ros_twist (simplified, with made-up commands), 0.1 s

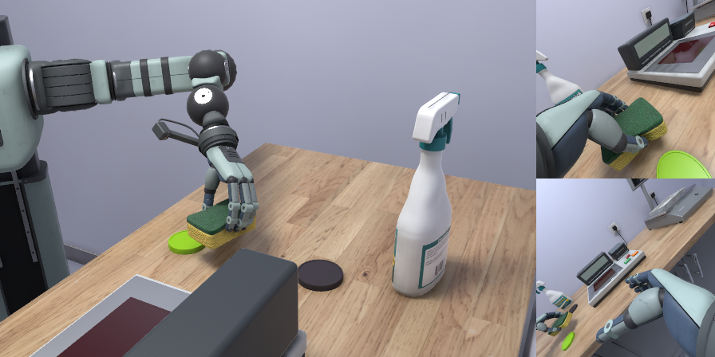R 505 -20 148, 1 99 -13, 98 -4 -20, 81, tips 13 -10 103, 18 89 104, 3 90 105, -11 90 102. L 514 430 64, 32 -27 -91, -88 -44 -17, 49, tips 13 -7 105, 18 -68 106, 3 -68 105, -11 -66 103. Camera 1254 307 483, -87 24 -42, 27 96 -3

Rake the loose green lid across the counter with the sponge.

right_twist: {linear: {x: 0.000, y: 0.000, z: 0.000}, angular: {x: 0.00, y: 0.00, z: 0.00}}
right_gripper: {position: 0.081}
right_thumb: {thumb_x: 0.000, thumb_y: 0.000, thumb_z: 0.000}
right_index: {index_x: 0.000, index_y: 0.000, index_z: 0.000}
right_middle: {middle_x: 0.000, middle_y: 0.000, middle_z: 0.000}
right_ring: {ring_x: 0.000, ring_y: 0.000, ring_z: 0.000}
left_twist: {linear: {x: 0.001, y: -0.226, z: 0.005}, angular: {x: -0.06, y: -0.07, z: 0.01}}
left_gripper: {position: 0.034}
left_thumb: {thumb_x: 0.000, thumb_y: 0.000, thumb_z: 0.000}
left_index: {index_x: 0.000, index_y: 0.000, index_z: 0.000}
left_middle: {middle_x: 0.000, middle_y: 0.000, middle_z: 0.000}
left_ring: {ring_x: 0.000, ring_y: 0.000, ring_z: 0.000}
